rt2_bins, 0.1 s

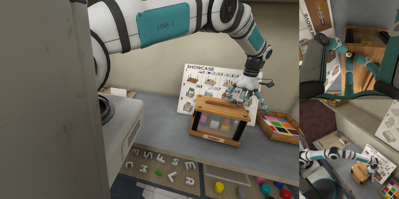R 598 -496 164, 0 0 -100, -57 82 0, 23, tips 0 -19 132, 113 -36 129, 11 16 132, -11 16 132, -113 -36 129. Base. Camera -133 -192 486, 86 20 -46, 25 -97 6

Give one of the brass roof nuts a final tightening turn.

0 128 128 128 128 128 128 225 128 130 128 128 128 128 127 126 128 129 126 128 128 128 128 128 128 128
